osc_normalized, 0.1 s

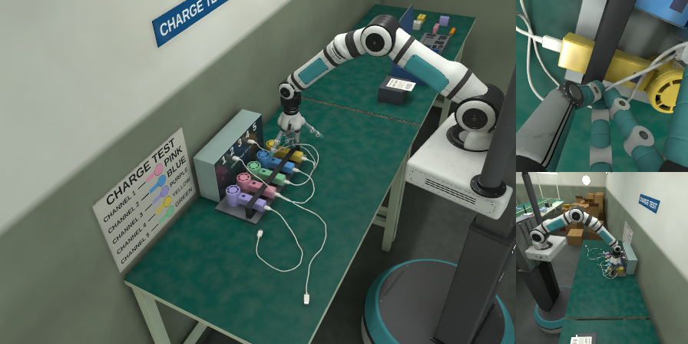R 682 100 83, 0 0 -100, 92 -39 0, 0, tips 0 -9 148, 110 -36 131, 6 4 150, -5 4 150, -111 -36 131. Base. Camera -248 1257 1218, 53 -54 -65, -75 -65 -7

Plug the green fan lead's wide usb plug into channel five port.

[0.005, 0.002, 0.008, 0.000, 0.000, 0.000, 0.93, 0.000, 0.000, 0.000, -0.017, 0.005, 0.016, 0.000, 0.000, 0.000, 0.000, 0.000, 0.000, 0.009, -0.002, 0.009, 0.000, 0.000, 0.000]
